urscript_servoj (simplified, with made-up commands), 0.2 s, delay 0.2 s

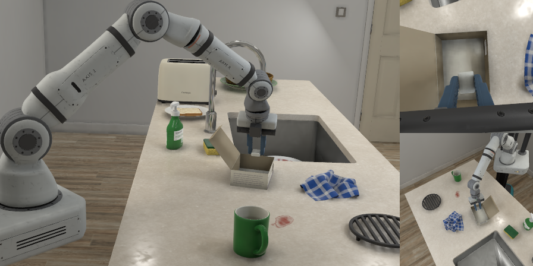R joints 22 43 82 23 46 111, 704 -193 101, 29 18 -94, 54 -84 0, 25. Torso joints 565. Camera -575 -1194 621, 69 67 -28, 70 -71 4
servoj([0.3841, 0.7437, 1.4293, 0.3997, 0.8018, 1.9289])
rq_move(196)
set_torso([0.565])

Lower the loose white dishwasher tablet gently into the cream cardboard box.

servoj([0.3685, 0.7467, 1.4413, 0.4086, 0.7822, 1.9302])
rq_move(203)
